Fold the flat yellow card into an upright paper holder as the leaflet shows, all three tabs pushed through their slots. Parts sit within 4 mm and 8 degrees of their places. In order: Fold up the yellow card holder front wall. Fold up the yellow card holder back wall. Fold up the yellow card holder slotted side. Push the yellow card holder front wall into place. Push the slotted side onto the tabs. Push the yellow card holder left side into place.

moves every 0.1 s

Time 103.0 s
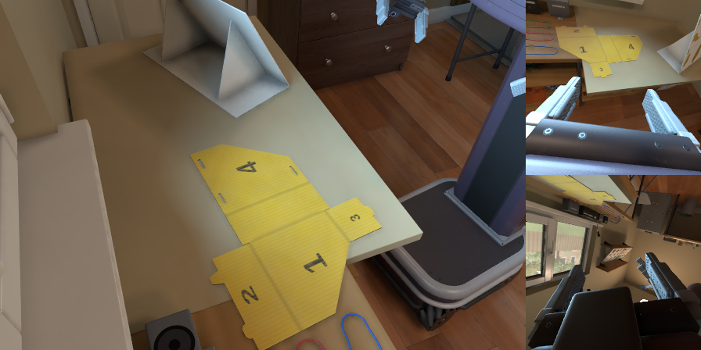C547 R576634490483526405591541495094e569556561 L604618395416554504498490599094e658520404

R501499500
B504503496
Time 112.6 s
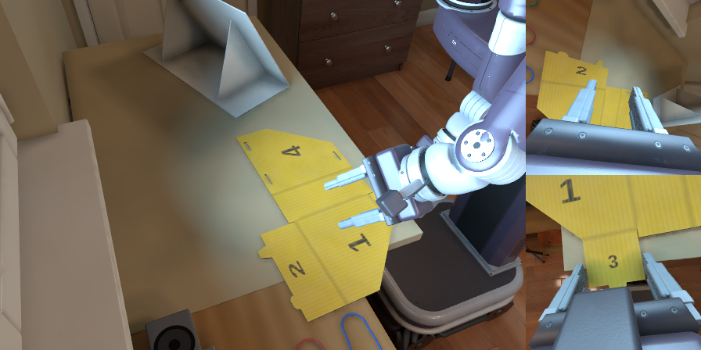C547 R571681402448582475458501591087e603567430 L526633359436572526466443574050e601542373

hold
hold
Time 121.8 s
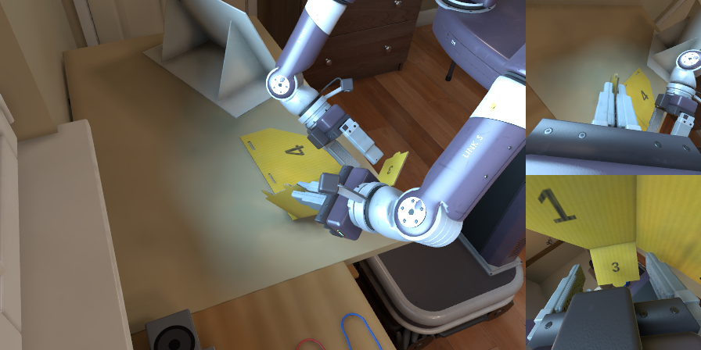C547 R550664410570551451477582552094e546580459 L513641372439551561547462579006e590565366

R499498501
R492492507
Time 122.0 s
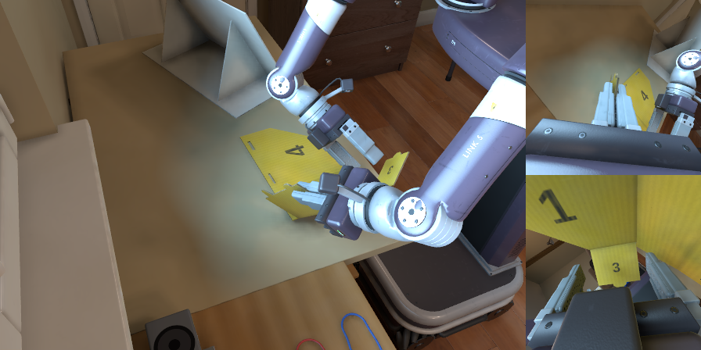C547 R550664410570551451477582552094e546580459 L513641372439551561547462579006e590565366

R484486514500501500500
R476480523499505500500 L500501500500499497500
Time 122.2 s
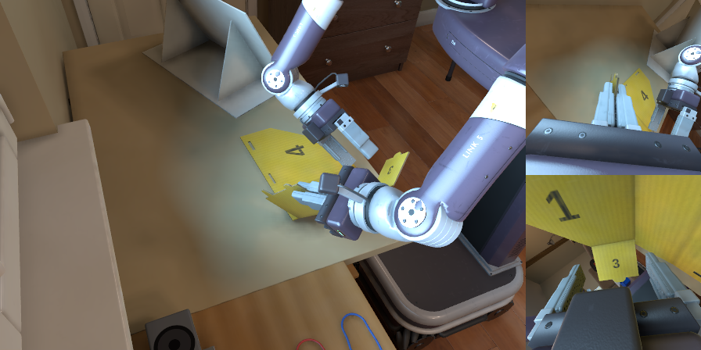C547 R546662412570551450477582552094e544579462 L513641372439551561547462579006e590565366

R472477532497510499500 L499503500501498493500
R474476542495520499500 L499505500503497490500
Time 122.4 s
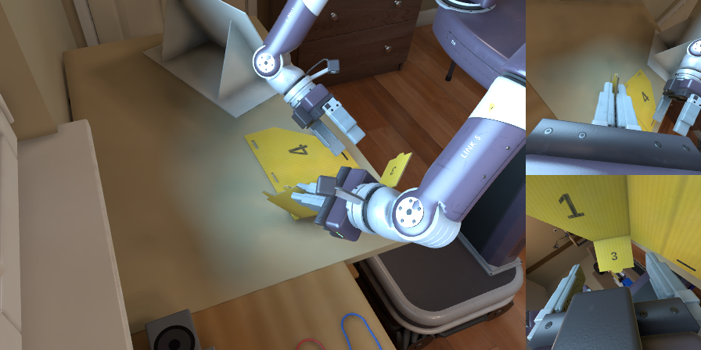C547 R540657419566550444481583552094e542575468 L512642372440553561544458579006e589565366

R477478550493529499500 L499507499503496488500
R479484556492534499500 L499508499503496487500
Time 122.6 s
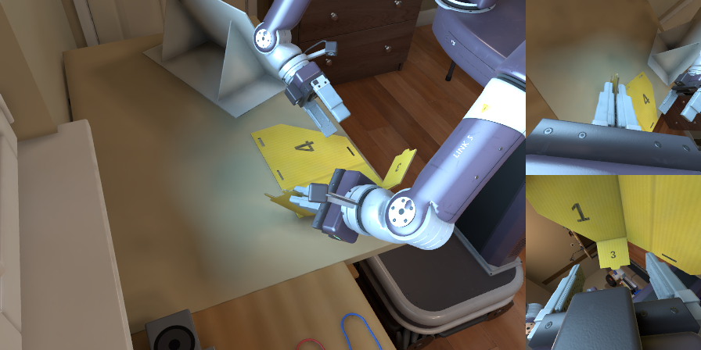C547 R535652429553546429493586551094e542569480 L512643371443555561538452579006e588566366

R481492558492536498500 L498508498504496486500
R483504558492536498500 L498508498504495486500
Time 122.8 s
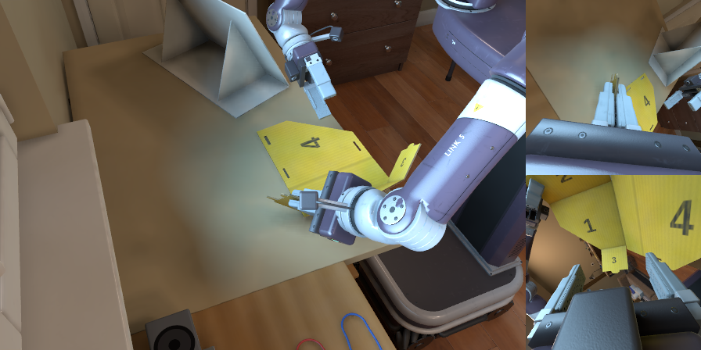C547 R530650442533541415507589545094e542566493 L512645371448559562531446578006e587568365

R484514556492535498500 L498508497504495486500
R488519551493531498500 L498507497503495487500
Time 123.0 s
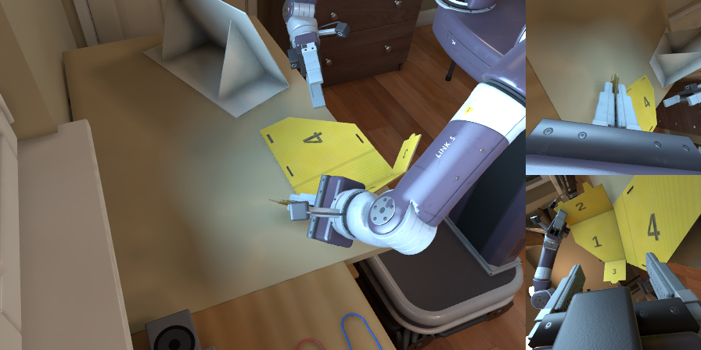C547 R526653454510535407519591536094e543568506 L511647370452562562522440577006e585571365

R491520543494526499500 L499507498503496488500
R493516533496520499500 L499506499503497490500
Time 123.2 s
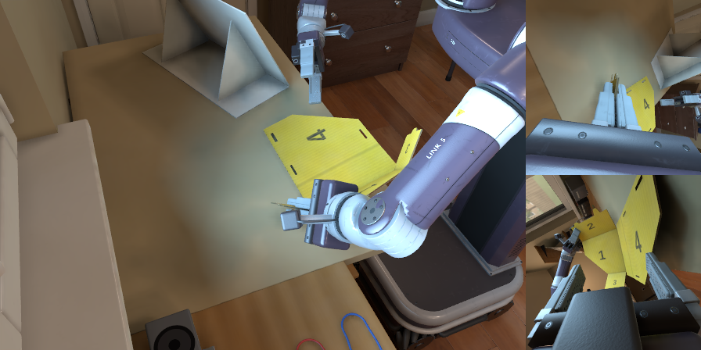C547 R524657464492530405526593527094e545573515 L510649370456564562514436576006e584573365

R496512523497514499500 L500504498502497492500
R498507512499508500500 L500502498
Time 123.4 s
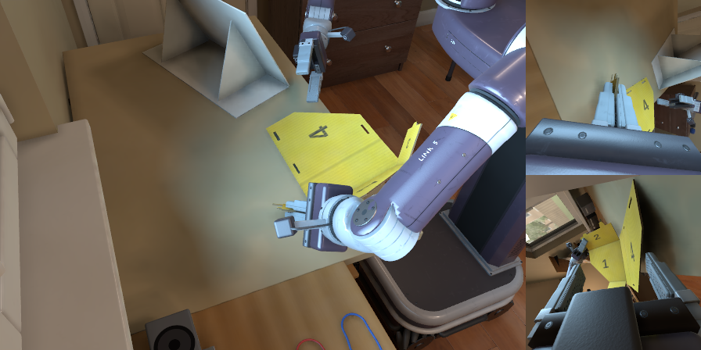C547 R523660469482528406530593522094e546577520 L510650369458566563508434574006e583575365

hold
hold
